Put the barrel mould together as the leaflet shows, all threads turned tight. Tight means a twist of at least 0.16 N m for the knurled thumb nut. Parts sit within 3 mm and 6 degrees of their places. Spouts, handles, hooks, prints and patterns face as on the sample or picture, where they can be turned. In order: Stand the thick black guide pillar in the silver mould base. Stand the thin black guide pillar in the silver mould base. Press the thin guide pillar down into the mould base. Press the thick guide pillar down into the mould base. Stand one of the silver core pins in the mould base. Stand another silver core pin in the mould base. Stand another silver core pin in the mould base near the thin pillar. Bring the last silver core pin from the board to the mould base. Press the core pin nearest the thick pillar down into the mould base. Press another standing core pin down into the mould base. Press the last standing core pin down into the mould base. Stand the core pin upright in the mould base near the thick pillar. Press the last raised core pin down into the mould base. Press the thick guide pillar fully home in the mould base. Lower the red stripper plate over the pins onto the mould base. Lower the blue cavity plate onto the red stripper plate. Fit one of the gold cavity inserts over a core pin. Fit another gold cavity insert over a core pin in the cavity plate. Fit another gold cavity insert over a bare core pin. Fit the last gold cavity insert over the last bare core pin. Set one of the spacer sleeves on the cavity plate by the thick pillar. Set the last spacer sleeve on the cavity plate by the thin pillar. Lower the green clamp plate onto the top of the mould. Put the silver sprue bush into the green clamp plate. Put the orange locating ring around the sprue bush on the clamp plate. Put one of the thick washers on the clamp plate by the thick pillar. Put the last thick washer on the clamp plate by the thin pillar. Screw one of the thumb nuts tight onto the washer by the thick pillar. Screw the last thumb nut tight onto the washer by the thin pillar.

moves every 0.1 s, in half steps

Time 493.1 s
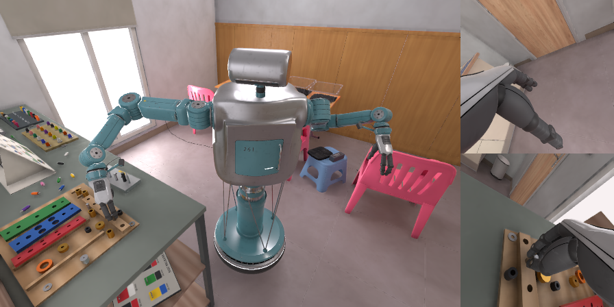C534 R393657389504599489541488410001t516539624i524554626m506554625e395592481 L664656457500600500497500600096t515512623i521394624m504394625e618635524

R500488500
R500476500
R498462501
R494448515500496500500
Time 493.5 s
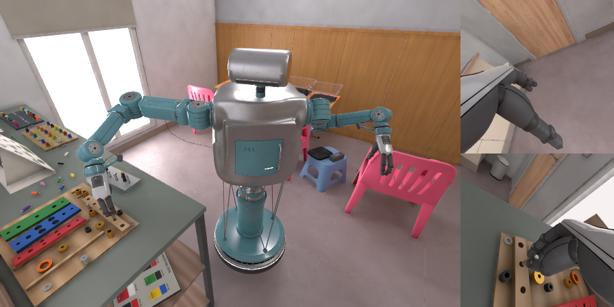C534 R393651389504599489542488410001t516538624i524554625m506554625e395591482 L664656457500600500497500600096t515512623i521394624m504394625e618635524

R485440538499492498500
R474448566499488498500i499496498
R464470588500486500500t500508497i499495498m499495498
R460488599500484500500t501509497
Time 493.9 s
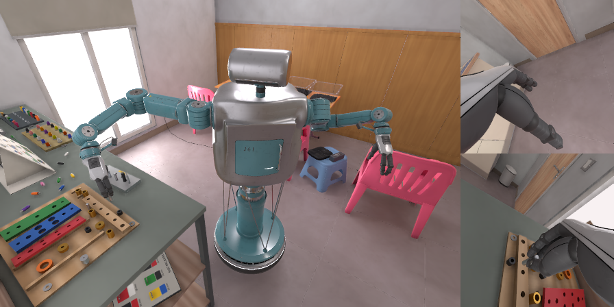C534 R387642404505599489549487414000t516539624i524554625m506554625e398590492 L664656457500600500497500600096t515512623i521394624m504394625e618635524

R459496601502484499500
R459500601502484499500
R458502600500484500500
R458502600500484500500
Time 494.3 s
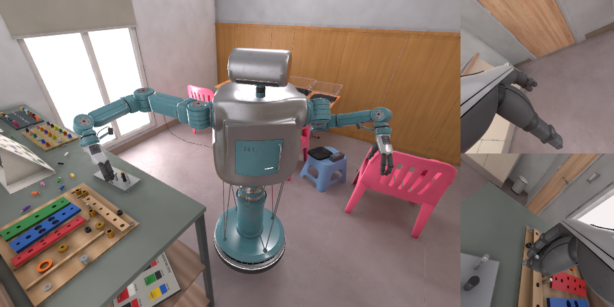C534 R378642426507599489559487420000t516539624i524554625m506554625e403592501 L664656457500600500497500600096t515512623i521394624m504394625e618635524

R458500603502484499500
R459502601502484499500
R459508601502484499500
R462520592500486500500
